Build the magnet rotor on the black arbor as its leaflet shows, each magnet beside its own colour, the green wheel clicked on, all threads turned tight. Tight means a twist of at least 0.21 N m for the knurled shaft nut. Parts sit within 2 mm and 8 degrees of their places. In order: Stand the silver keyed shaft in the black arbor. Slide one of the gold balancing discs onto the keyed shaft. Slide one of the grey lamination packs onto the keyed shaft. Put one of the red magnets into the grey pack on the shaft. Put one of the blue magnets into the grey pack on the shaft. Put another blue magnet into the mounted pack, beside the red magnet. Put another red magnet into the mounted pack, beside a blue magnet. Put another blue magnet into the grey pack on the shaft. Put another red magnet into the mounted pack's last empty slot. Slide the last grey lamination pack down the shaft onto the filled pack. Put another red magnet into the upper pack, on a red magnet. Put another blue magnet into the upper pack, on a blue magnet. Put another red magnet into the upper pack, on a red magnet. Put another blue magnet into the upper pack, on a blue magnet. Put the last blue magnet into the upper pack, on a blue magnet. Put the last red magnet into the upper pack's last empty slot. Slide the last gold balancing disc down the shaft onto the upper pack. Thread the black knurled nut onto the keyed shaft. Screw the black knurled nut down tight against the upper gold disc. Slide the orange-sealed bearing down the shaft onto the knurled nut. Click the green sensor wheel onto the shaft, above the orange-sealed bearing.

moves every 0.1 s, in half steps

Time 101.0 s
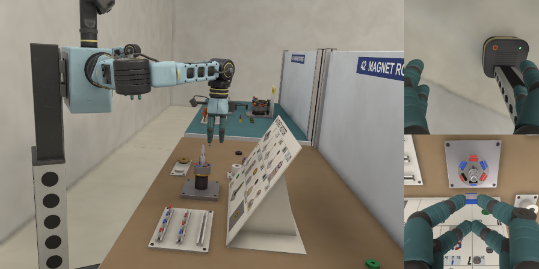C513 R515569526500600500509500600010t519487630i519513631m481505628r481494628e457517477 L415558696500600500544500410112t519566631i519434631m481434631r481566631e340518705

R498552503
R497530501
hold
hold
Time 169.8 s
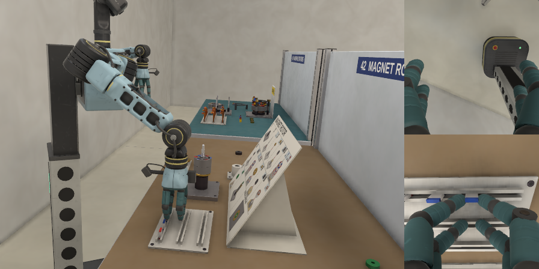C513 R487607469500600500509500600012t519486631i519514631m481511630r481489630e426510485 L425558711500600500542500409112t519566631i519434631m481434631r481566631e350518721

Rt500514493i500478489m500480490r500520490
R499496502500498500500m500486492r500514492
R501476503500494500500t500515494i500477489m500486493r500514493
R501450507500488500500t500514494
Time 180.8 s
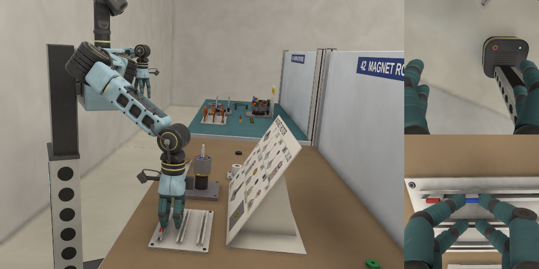C513 R486607458500600500509500600012t519486631i519515632m481511630r481489630e427511485 L425558711500600500542500409112t519566631i519434631m481434631r481566631e350518721

Rt500513494i500478489m500482491r500518491
R499484502t500513494
R502458505t500515493i500478489m500486493r500514493
R508432523
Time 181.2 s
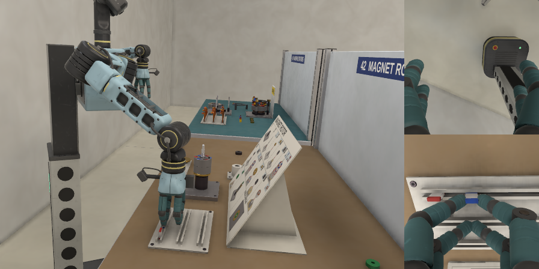C513 R487605459500600500509500600010t519487630i519513631m481506628r481495628e426510485 L425558711500600500542500409112t519566631i519434631m481434631r481566631e350518721

R519416549t500514494e476474507
R530412578
R540416599
R546420609502500501500
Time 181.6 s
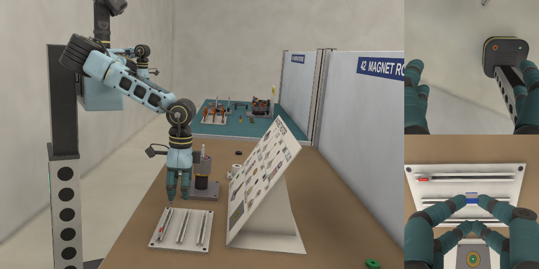C513 R491591469500600499509501600010t519487630i519513631m481506628r481495628e423505486 L425558711500600500542500409112t519566631i519434631m481434631r481566631e351518721

R547424614
R549426615
R549426615
R549428615
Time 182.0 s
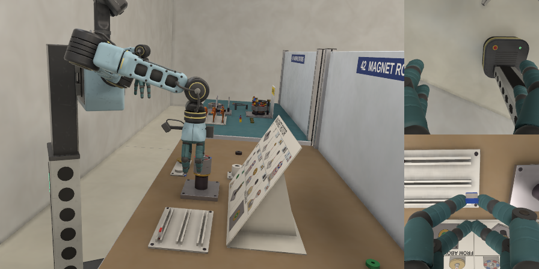C513 R499578488500600499509501600010t519487630i519513631m481506628r481495628e426502487 L425558711500600500542500409112t519566631i519434631m481434631r481566631e351518721

R548428617
R547434619
R550440622e571522495
R549454620
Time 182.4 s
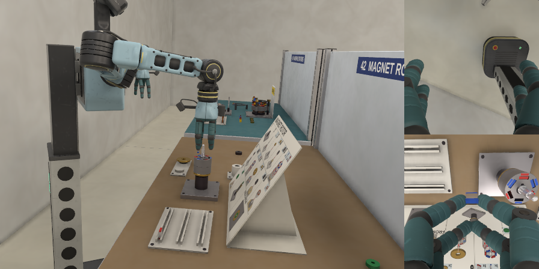C513 R507567508500600499509501600010t519487630i519513631m481506628r481495628e435503486 L425558711500600500542500409112t519566631i519434631m481434631r481566631e351518721

R549472615
R541502597
R526536569
R513560539
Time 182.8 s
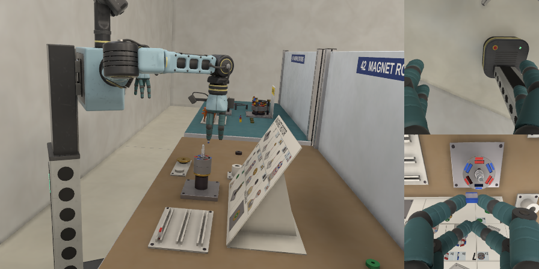C513 R515566525500600499509501600010t519487630i519513631m481506628r481495628e448508487 L425558711500600500542500409112t519566631i519434631m481434631r481566631e350518721

R502568517
R498556504
R497534501
hold
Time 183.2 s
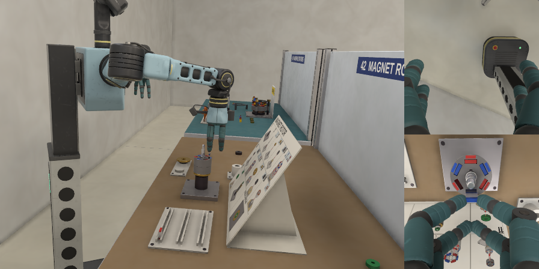C513 R515575527500600500509500600010t519487630i519513631m481506628r481495628e451509487 L425558711500600500542500409112t519566631i519434631m481434631r481566631e350518721

hold
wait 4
R496498498
hold
hold
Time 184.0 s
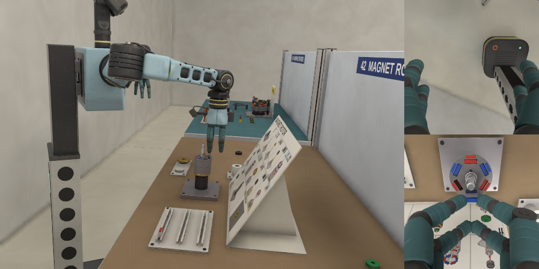C513 R515576527500600500509500600010t519487630i519513631m481506628r481495628e451509487 L425558711500600500542500409112t519566631i519434631m481434631r481566631e350518721

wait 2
R498502499
R498504499
R496506498
R496506498
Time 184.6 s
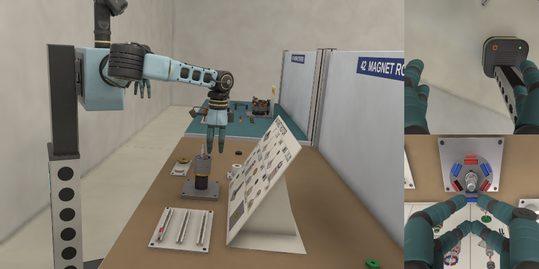C513 R515577527500600500509500600010t519487630i519513631m481506628r481495628e451509487 L425558711500600500542500409112t519566631i519434631m481434631r481566631e350518721

R498506499
R498506499
R498508499
R497508501
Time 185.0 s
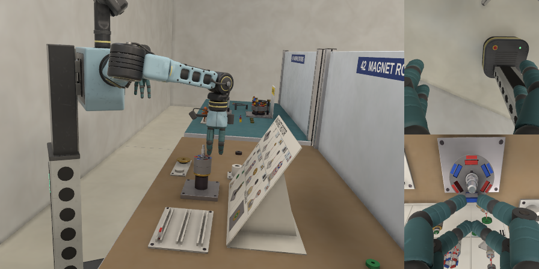C513 R515578526500600500509500600010t519487630i519513631m481506628r481495628e451509487 L425558711500600500542500409112t519566631i519434631m481434631r481566631e350518721

R497508501
R498506499
R498506499
R498506499
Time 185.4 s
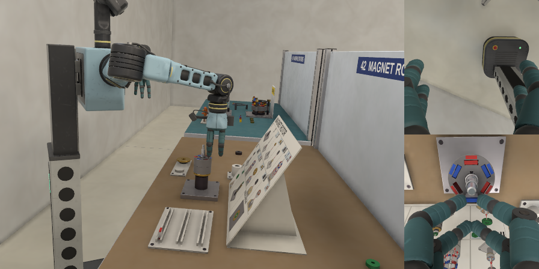C513 R515579526500600500509500600010t519487630i519513631m481506628r481495628e451509487 L425558711500600500542500409112t519566631i519434631m481434631r481566631e350518721

R498508499
hold
hold
hold
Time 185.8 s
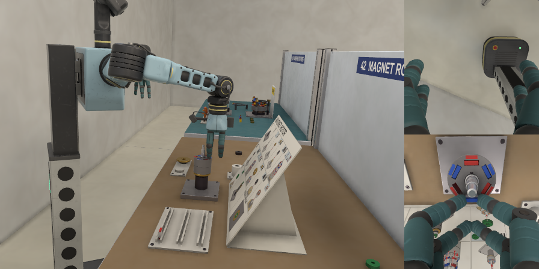C513 R515580526500600500509500600010t519487630i519513631m481506628r481495628e451509488 L425558711500600500542500409112t519566631i519434631m481434631r481566631e350518721

hold
Rt500507498i500488495m500493497r500507497
Rt500501500i500501500m500499500r500499500
Rt500498500i500502500m500502500r500498500
Rt500496500i500504500m500504500r500496500
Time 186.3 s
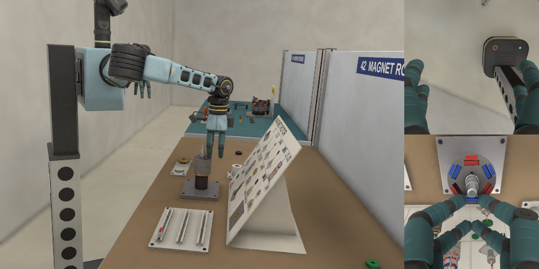C513 R515580526500600500509500600014t519486631i519516631m481507628r481493628e451509488 L425558711500600500542500409112t519566631i519434631m481434631r481566631e350518721

Rt500494500i500504500m500508501r500493501
Rt500494500i500504500m500510502r500491502
Rt500497500m500509502r500491502
Ri500501500
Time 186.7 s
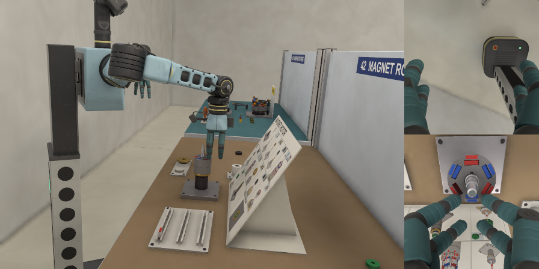C513 R515580526500600500509500600024t519480631i519520631m481516630r481485630e451509488 L425558711500600500542500409112t519566631i519434631m481434631r481566631e350518721

R497486501m500504501r500496501
R497460501r500497501
R495434497
R494420490
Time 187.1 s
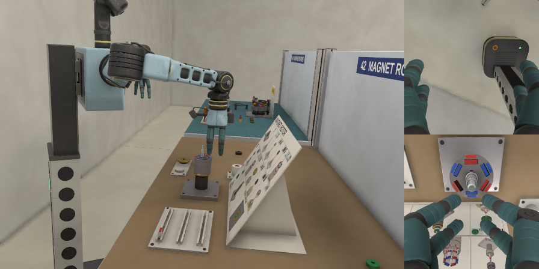C513 R515575526500600500509500600024t519480631i519520631m481519631r481481631e450509487 L425558711500600500542500409112t519566631i519434631m481434631r481566631e350518721

R487430470
R475456441e450488491
R465486410e431480492
R457512390
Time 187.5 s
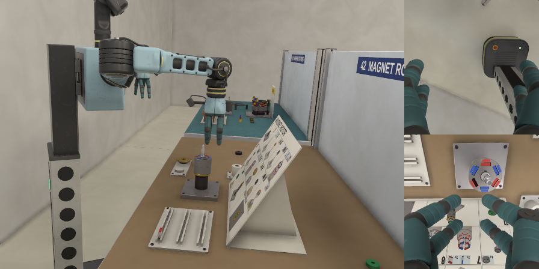C513 R512567519500600500509500600024t519480631i519520631m481519631r481480631e443506486 L425558711500600500542500409112t519566631i519434631m481434631r481566631e350518721

R452530378
R450540378
R450546377
R452548378
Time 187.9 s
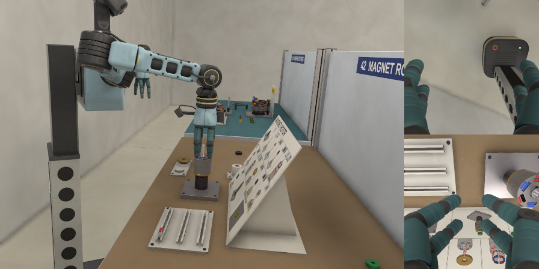C513 R505573498500600501509499600024t519480631i519520631m481519631r481480631e431503486 L425558711500600500542500409112t519566631i519434631m481434631r481566631e350518721

R452548378
R452550378
R454550379
R454550379
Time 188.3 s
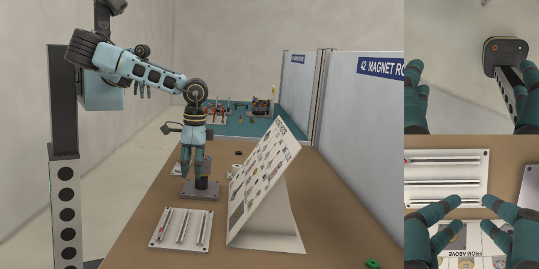C513 R497581478500600501509499600024t519480631i519520631m481519631r481480631e425503487 L425558711500600500542500409112t519566631i519434631m481434631r481566631e350518721

R454550379
R454550379
R455556387
R460564398
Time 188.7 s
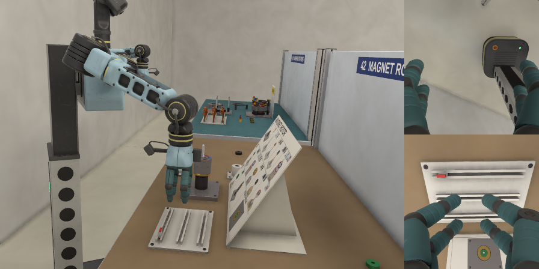C513 R489590457500600501509499600024t519480631i519520631m481519631r481480631e425506486 L425558711500600500542500409112t519566631i519434631m481434631r481566631e350518721

R470568422
R483566452
R492552477
R498530495
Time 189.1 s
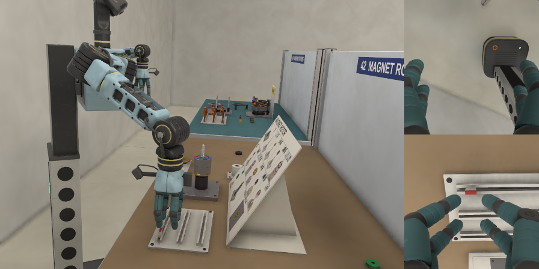C513 R485601447500600501509499600024t519480631i519520631m481519631r481480631e428512485 L425558711500600500542500409112t519566631i519434631m481434631r481566631e350518721

hold
hold
hold
hold
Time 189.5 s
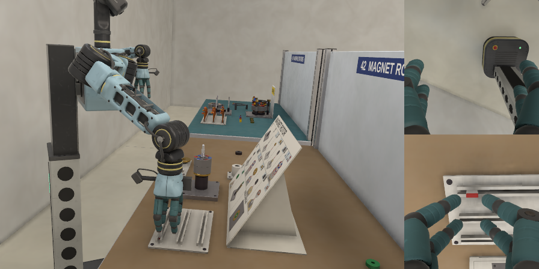C513 R485603447500600500509500600024t519480631i519520631m481519631r481480631e429513485 L425558711500600500542500409112t519566631i519434631m481434631r481566631e350518721

hold
R501500503
hold
R501500503
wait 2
R499502502
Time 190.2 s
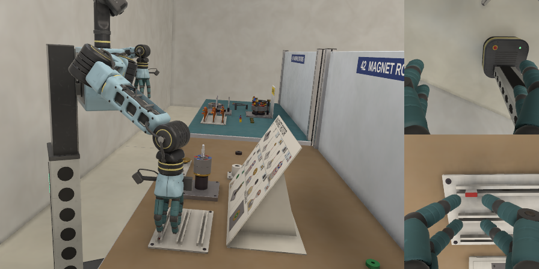C513 R486603447500600500509500600024t519480631i519520631m481519631r481480631e429513485 L425558711500600500542500409112t519566631i519434631m481434631r481566631e350518721

R497506501
R497508501
R497510501
R499514502
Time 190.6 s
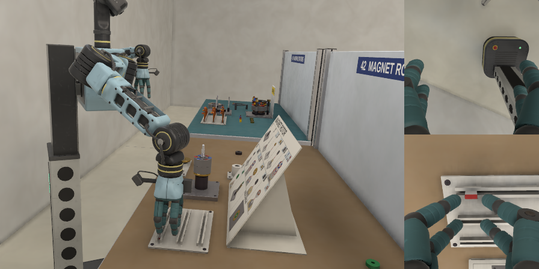C513 R485605447500600500509500600024t519480631i519520631m481519631r481480631e429513485 L425558711500600500542500409112t519566631i519434631m481434631r481566631e350518721

R500518500
R500516500
hold
hold
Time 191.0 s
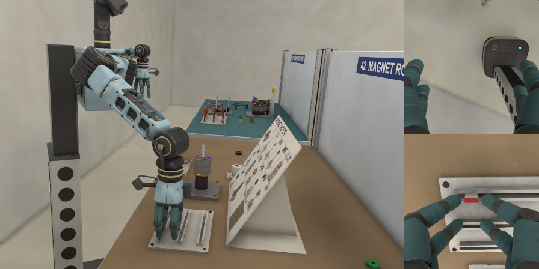C513 R485607447500600500509500600024t519480631i519520631m481519631r481480631e430514484 L425558711500600500542500409112t519566631i519434631m481434631r481566631e350518721

hold
hold
Rt500509500i500495500m500496500r500505500
hold
Rt500504500i500495500m500496500r500505500
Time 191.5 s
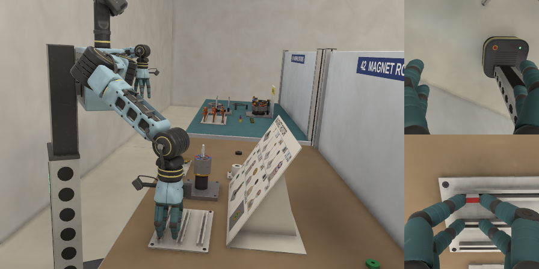C513 R485607447500600500509500600014t519487631i519517631m481516631r481484631e430514484 L425558711500600500542500409112t519566631i519434631m481434631r481566631e350518721

Rt500503500i500495500m500496500r500505500
Rt500499500i500500499m500496500r500505500
Rt500501500i500498499m500499500r500501500
Rt500506497i500489496m500492497r500508496
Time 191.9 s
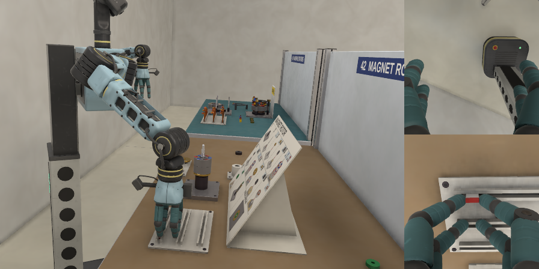C513 R485607447500600500509500600014t519486631i519516631m481513631r481488631e430514484 L425558711500600500542500409112t519566631i519434631m481434631r481566631e350518721

Rt500512495i500481492m500485493r500515492
Rt500515493i500477489m500481490r500519489
Ri500478490m500486493r500514493
R499486502500502500500i500478490
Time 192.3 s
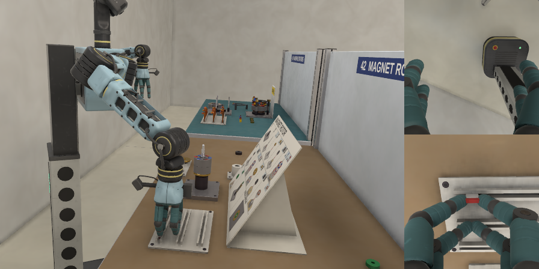C513 R485607447500600500509500600010t519488630i519514631m481506628r481495627e430514484 L425558711500600500542500409112t519566631i519434631m481434631r481566631e350518721

R500462504500506500500
R505438521500516500500
R514422546500526500500e469466506
R523420574500534500500
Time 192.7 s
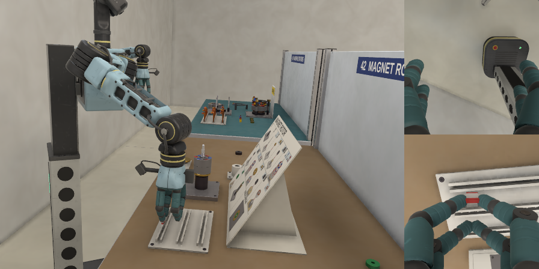C513 R487597451500600500519500598010t519488630i519514631m481506628r481495627e427510485 L425558711500600500542500409112t519566631i519434631m481434631r481566631e350518721

R531426594500538500500
R535434608500540500500
R536438613502540501500
R537440616502540501500
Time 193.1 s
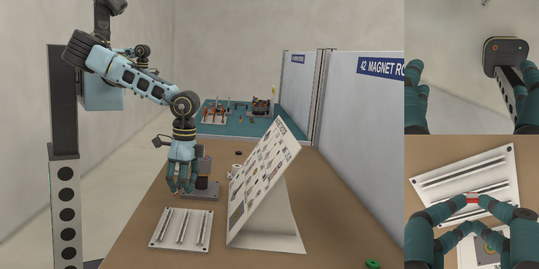C513 R493586469500600499541501591010t519488630i519514631m481506628r481495628e424503487 L425558711500600500542500409112t519566631i519434631m481434631r481566631e351518721

R537440616502542501500
R537440616503542499500
R539440617503542499500
R539440617503540499500
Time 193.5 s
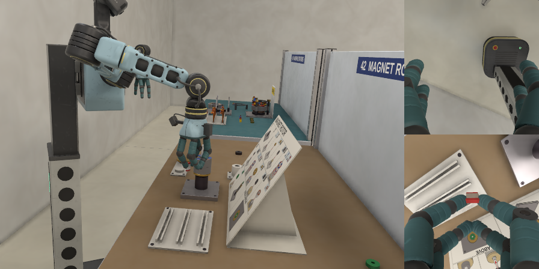C513 R499576488500600499561501579010t519488630i519514631m481506628r481495628e425499488 L425558711500600500542500409112t519566631i519434631m481434631r481566631e351518721

R537440616502540501500
R537442616502540501500
R536444613503540499500e552512496
R534456605503540499500
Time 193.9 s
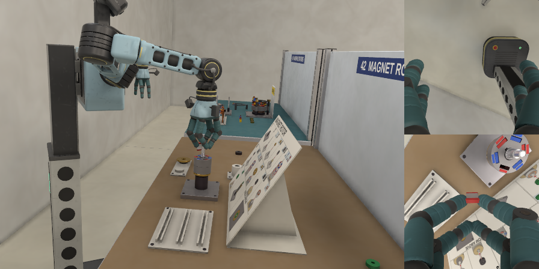C513 R506566507500600499578501563010t519488630i519514631m481506628r481495628e432499487 L425558711500600500542500409112t519566631i519434631m481434631r481566631e350518721

R528472590503542499500
R520502568503538499500
R513538543503532499500
R506560522503522499500
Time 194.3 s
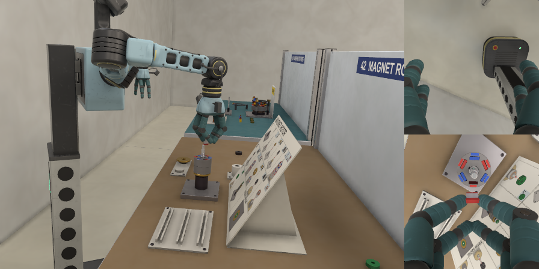C513 R510568518500600500589500545010t519488630i519514631m481506628r481495628e440501487 L425558711500600500542500409112t519566631i519434631m481434631r481566631e350518721

R501568507
R497554501
hold
R497512501
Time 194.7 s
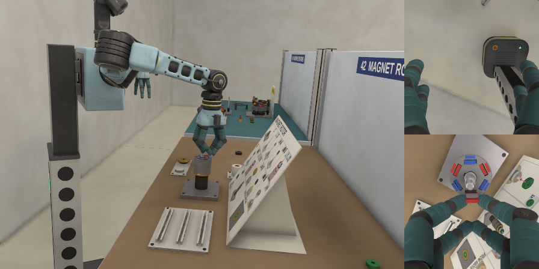C513 R510576519500600500591500542010t519488630i519514631m481506628r481495628e443502487 L425558711500600500542500409112t519566631i519434631m481434631r481566631e350518721

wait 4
R498498499
R496498498
hold
hold
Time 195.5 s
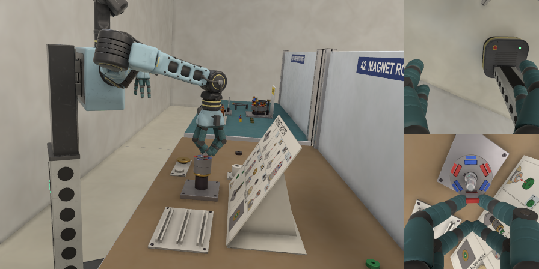C513 R510576519500600500591500542010t519488630i519514631m481506628r481495628e442502487 L425558711500600500542500409112t519566631i519434631m481434631r481566631e350518721

hold
hold
R499502497500502500500
R497508496
R497510496500502500500
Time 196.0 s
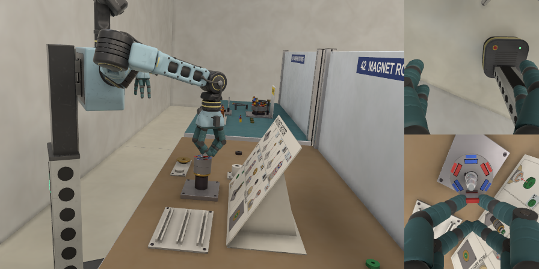C513 R510577518500600500591500541010t519488630i519514631m481506628r481495628e442502487 L425558711500600500542500409112t519566631i519434631m481434631r481566631e350518721

R498508499
R498506499
R498506499
R498508499
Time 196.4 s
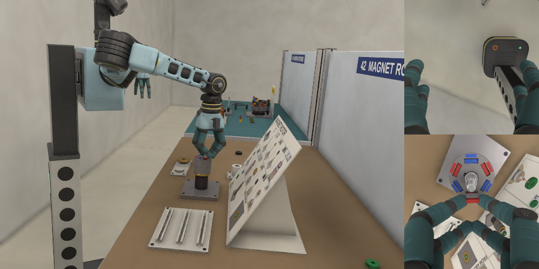C513 R510578518500600500591500541010t519488630i519514631m481506628r481495628e443502487 L425558711500600500542500409112t519566631i519434631m481434631r481566631e350518721

R498508499
R498506499
R498506499
R497506501
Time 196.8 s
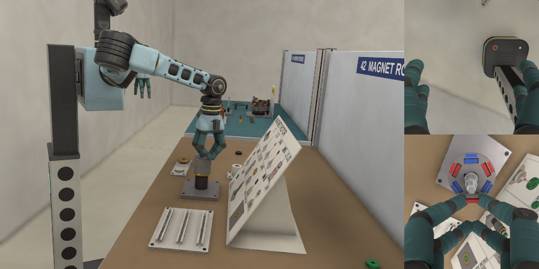C513 R510580518500600500591500541010t519488630i519514631m481506628r481495628e443502487 L425558711500600500542500409112t519566631i519434631m481434631r481566631e350518721

R497506501
hold
R498502499
hold
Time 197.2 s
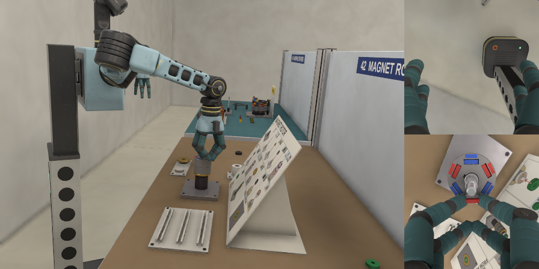C513 R510580518500600501591500541010t519488630i519514631m481506628r481495628e443502487 L425558711500600500542500409112t519566631i519434631m481434631r481566631e350518721

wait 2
Rt500507498i500488496m500493497r500506497
Rt500499500i500499500m500499500r500499500
Rt500498500i500502500m500502500r500498500
Rt500496500i500504500m500504500r500496500
Rt500490500i500510499m500512501r500488501
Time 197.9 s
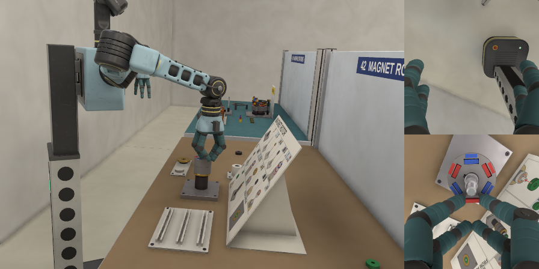C513 R510580518500600500591500541015t519485630i519517631m481508628r481492628e443502487 L425558711500600500542500409112t519566631i519434631m481434631r481566631e350518721

Rt500477500i500523499m500526502r500474502
Ri500519500m500526503r500474503
Rt500486500r500480502
Rm500510500r500489501
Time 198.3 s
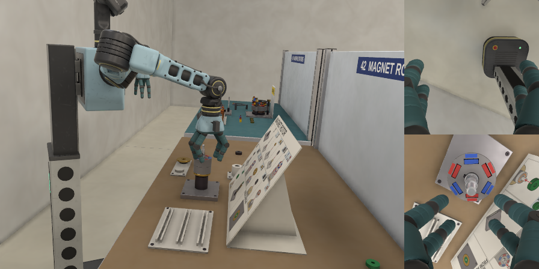C513 R510580518500600500591500541056t519464631i519536631m481533631r481468631e443502487 L425558711500600500542500409112t519566631i519434631m481434631r481566631e350518721

Rm500505500
hold
hold
Rr500499500
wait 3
R498484499
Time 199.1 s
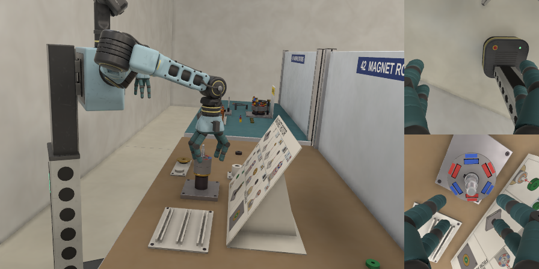C513 R510580518500600500591500541060t519462631i519538631m481538631r481462631e443502487 L425558711500600500542500409112t519566631i519434631m481434631r481566631e350518721

R498458499
R498434504
R496422511
R493430535
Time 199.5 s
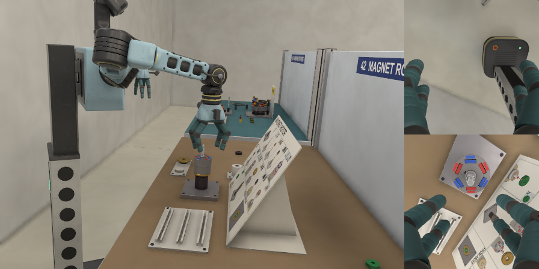C513 R510570519500600500591500541060t519462631i519538631m481538631r481462631e441501487 L425558711500600500542500409112t519566631i519434631m481434631r481566631e350518721

R488452568
R486480602
R483502623500498500500
R481518631
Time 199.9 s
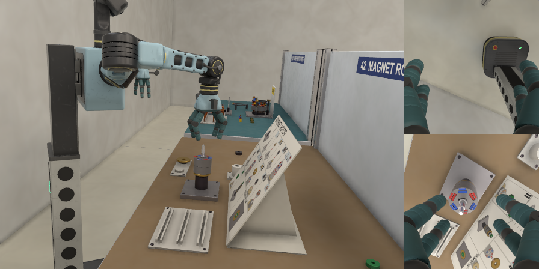C513 R507567536500600500591500541060t519462631i519538631m481538631r481462631e447503488 L425558711500600500542500409112t519566631i519434631m481434631r481566631e350518721

R480530633
R480540633502498501500
R481548631
R479552627
